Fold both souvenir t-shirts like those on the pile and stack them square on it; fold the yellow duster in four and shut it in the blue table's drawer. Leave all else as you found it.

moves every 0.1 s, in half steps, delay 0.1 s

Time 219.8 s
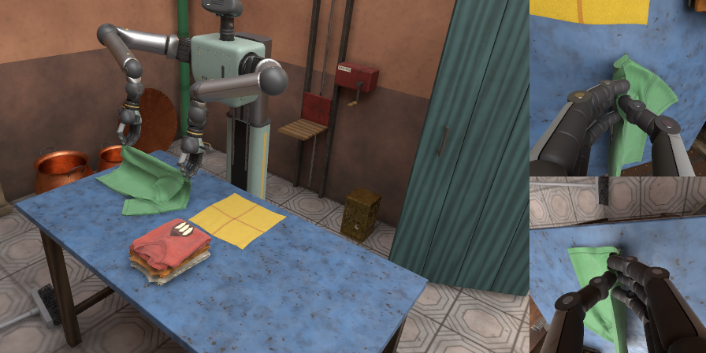C529 R355700666483596478560528575000t500489645i523497645m500506649r477498645e325601735 L430698605483596479440473425001t500510645i523505644m500491648r477500645e507601599

R518524524503500498500e499508496 L520526523503500498500
R518526524503500498500 L518526524
R518526524 L518526524502500499500
R517526522502500499500 L517524522503500498500
R517526522503500498500 L517524522
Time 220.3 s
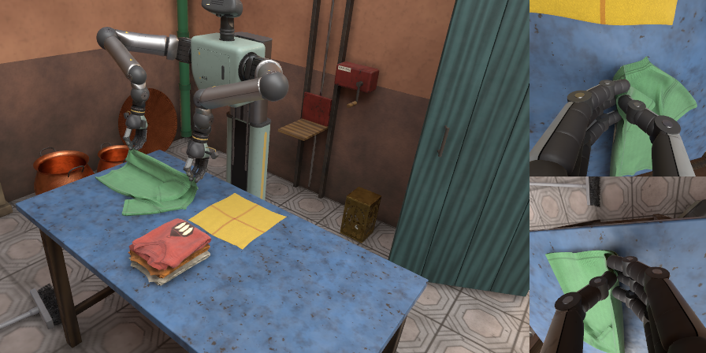C529 R360707672485597481561525576000t500489645i523497645m500506649r477498645e324605734 L435705611485597481440476424001t500510645i523505644m500491648r477500645e507605598

R517526522 L517524522502500499500
R516524521502500499500 L517526522501500497500e493510497
R513524520502500499500 L515524519501500497500e489508498
R513524520 L515522519502500499500
R515522519502500499500 L515522519502500499500
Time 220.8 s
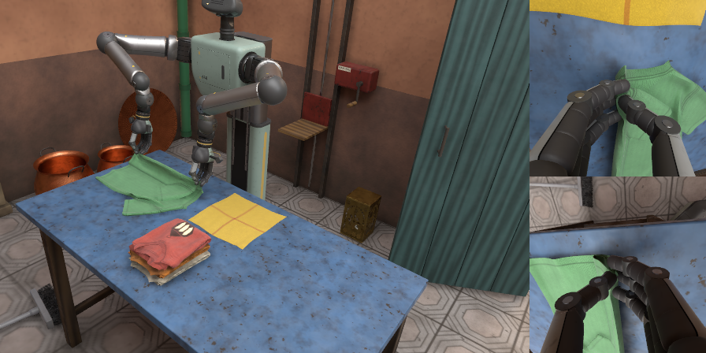C529 R364715678486598483561522576000t500489645i523497645m500506649r477498645e324609733 L439712616487598482439478424001t500510645i523505644m500491648r477500645e506608598

R514520517 L515520516502500499500
R513518516 L513518516
R513518516 L512518514
R509516513 L509516513
R508514512 L509514513
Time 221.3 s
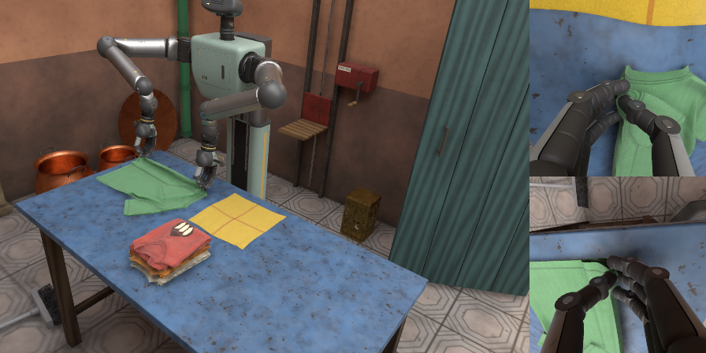C529 R368720682486598484561521576000t500490645i523497645m500506649r477498645e324614732 L443718620487598483439479424001t500509645i523505644m500491648r477500645e506612597

R507510510 L508510512
R504506507 L506504506
hold
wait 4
Rt500511495i500501500m500489495r500500499 L499500503t500491496i500499500m500509496r500502499
R502500503t500503497i500509501m500498497r500508501 L501502504t500499498i500490502m500501498r500494501
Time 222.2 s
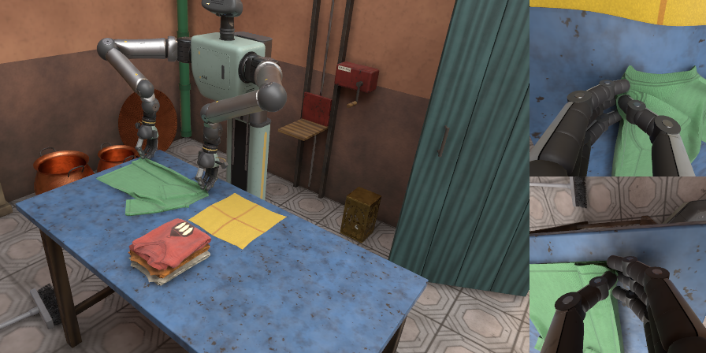C529 R369722683486598484561521576000t500490645i523497645m500506649r477498645e324616731 L444720622487598484439479424001t500509645i523505644m500491648r477500645e506614597

R504500502t500490499i500519502m500512498r500515501 Lt500511500i500477503m500490499r500481502
R505500504t500483500i500522502m500519499r500519501 L502500506t500518501i500474503m500486499r500477501
R505500504t500483501m500518499r500521501 L502500506t500518501i500481501m500484499r500481500
R505500504i500514500 L504500507t500511500i500487500m500490500
R507500507t500495500 L505498508t500505500
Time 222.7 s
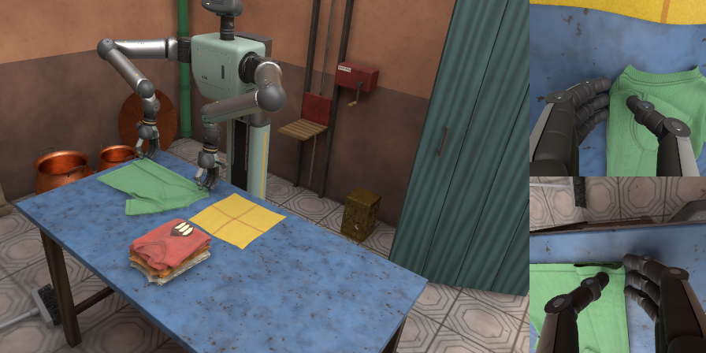C529 R369723684486598484561521576027t500477645i523517646m500522647r477517646e324616731 L444721623487598483439479423026t500523645i523481647m500479647r477479647e506615597

R509498511 L507498510m500498500
R510498512 L509498513r500499500
R512498514 L513498516
R514498517 L513496516
R514498517e501496494 L513496516
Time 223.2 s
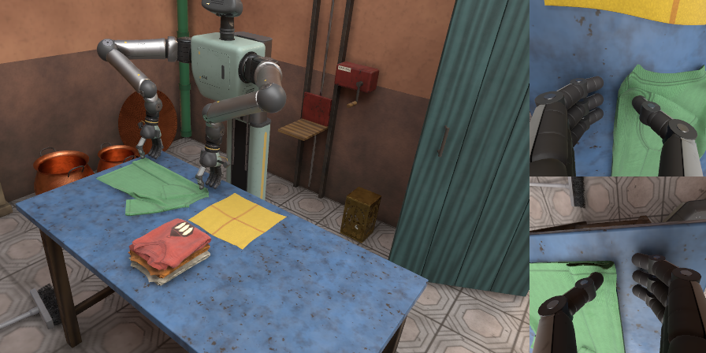C529 R371723686486598484561521576036t500473645i523526646m500526646r477526647e325617730 L446721625487598483439479424036t500527645i523474647m500474647r477474646e506615597

R511498517e502496496 L513496516
R512496514 L510498515
R509494513502500499500 L508496512502500499500
R507490510503500498500 L505488508e497488499
R505488508503500498500 L507486510502500499500e494486499
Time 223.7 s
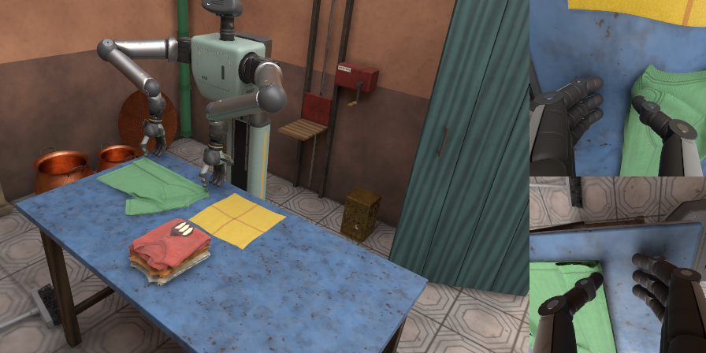C529 R374722690487598484561521577036t500473645i523526646m500526646r477526647e325616729 L449720629487598484439480423036t500527645i523474647m500474647r477474646e507615597

R507484507 L507484510503500498500
R504482507502500499500 L506482506
R503480505503500498500 L502480503502500499500
R501478502502500496500 L500478500502500496500
R498476497 L497474495
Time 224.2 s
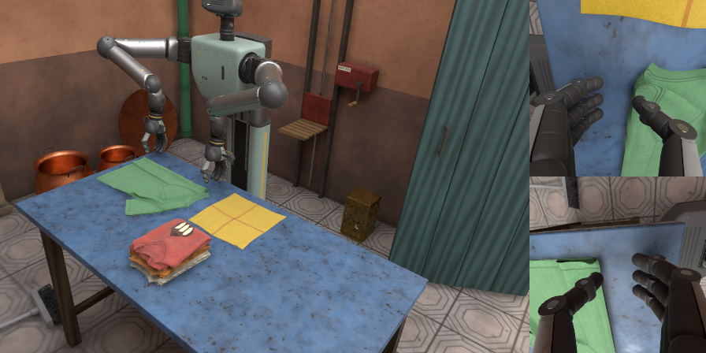C529 R376718691489598486561518577036t500473645i523526646m500526646r477526647e325613730 L450716630489598486439482423036t500527645i523474647m500474647r477474646e507612597

R492472491502500499500 L492472491502500499500
R488468486503500498500 L490470488503500498500
R486466483503500498500 L486466483
R485466481 L485466481502500499500
R492478488502500499500 L491478489
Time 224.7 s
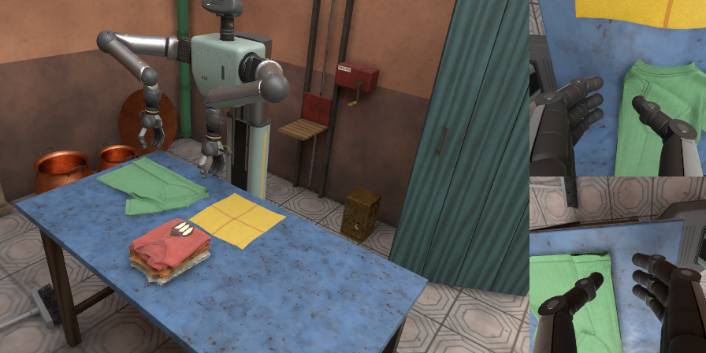C529 R373710688491599488562515577036t500473645i523526646m500526646r477526647e324607733 L448708627491599488438485423036t500527645i523474647m500474647r477474646e508606598

hold
R501498502
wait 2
L499498503
Lt500503501i500496501m500498501r500496501
Lt500514504i500483503m500486503r500483503
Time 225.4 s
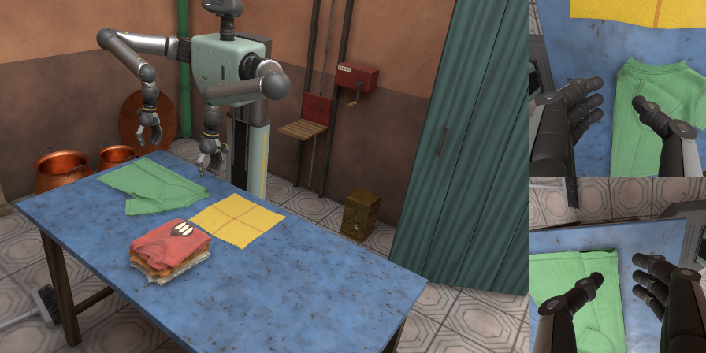C529 R372708686491599489562514577036t500473645i523526646m500526646r477526647e324605734 L446705626491599489438486423036t500527645i523474647m500474647r477474646e509605598

Lt500527504i500457501m500469503r500456501
Lt500538501i500434485m500463501r500434485
Lt500534497i500445481m500466496r500444481
Lt500524496i500473487m500480496r500472486
Lt500514496i500487490m500490497r500488492
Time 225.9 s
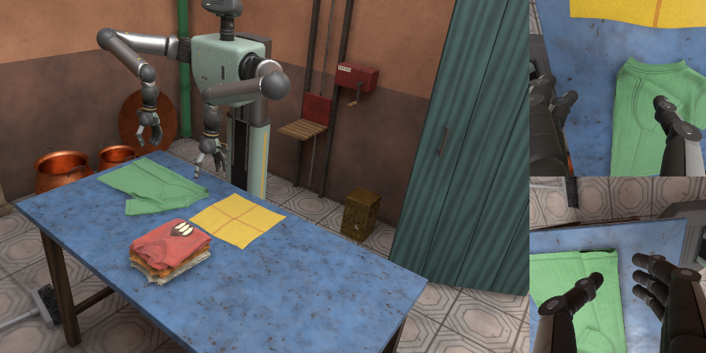C529 R372708686491599489562514577036t500473645i523526646m500526646r477526647e324605734 L446705626491599489438486423108t500562649i523411640m500436649r477412639e509605598

Lt500509497i500493494r500493494
Lt500504499
Rt500497501i500504502m500502501r500504501 Lt500502499r500498498
Rt500486504i500519503m500513504r500517503 Lr500496497
Rt500473505i500546500m500530504r500544501
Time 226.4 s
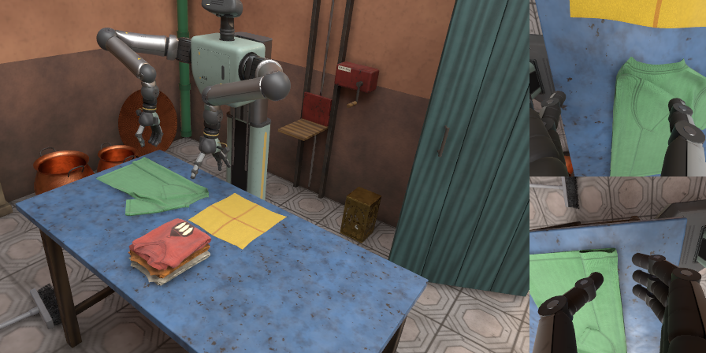C529 R372708686491599489562514577037t500472645i523527647m500527647r477527647e324605734 L446705626491599489438486423126t500575645i523398630m500426647r477400632e509605598

Rt500462501i500559490m500537500r500566485 Lr500498498
Rt500466497i500550484m500534496r500555481
Rt500477496r500527487
Rt500486496i500513491r500512491
Rt500491497i500510492r500507494
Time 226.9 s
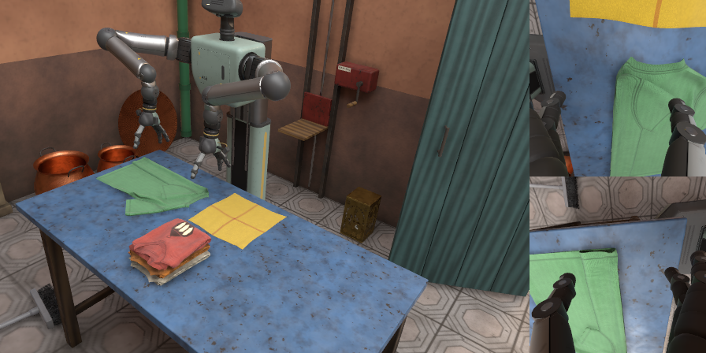C529 R372708686491599489562514577121t500432648i523593637m500571648r477595635e324605734 L446705626491599489438486423126t500576645i523398629m500426647r477397629e509605598

Rt500495498
R499500498500502500500t500501499m500497500 L497500499500498500500t500496500m500504500
R496500493500508500500t500506500m500493500 L491500494502496499500t500493500m500507500
R492498488499512498500t500509500m500490500 L485498491503494501500t500490500m500510500
R491498487501514497500t500511500m500490500 L481498489501492502500t500489500m500510500
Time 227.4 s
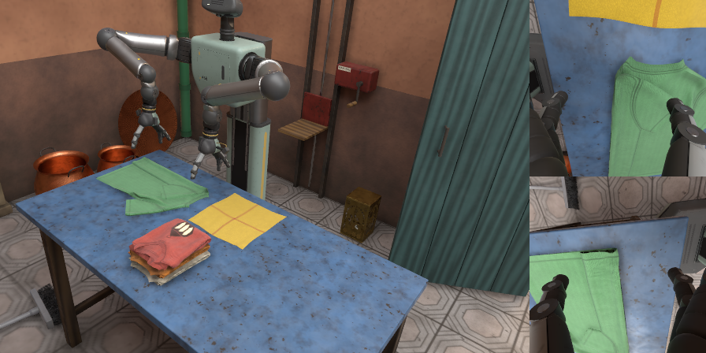C529 R371708686491599490564514576124t500428645i523602629m500570647r477602629e324605734 L445706625492599489439486422123t500572645i523398629m500431647r477397629e508605598

R488498486501516497500t500509499m500490499e502494496 L480498487501490502500t500491500m500510500
R488498486502516499500t500508499m500490499 L477498487503490501500t500492500m500510500
R488496482502518499500t500506500m500490500 L476498485504490502500t500494500m500511500
R489498479501520497500t500506500m500490500 L475500483504488502500t500494500m500511500e486496500
R487498480501520497500t500507500m500489500 L472498483504488502500t500493500m500511500
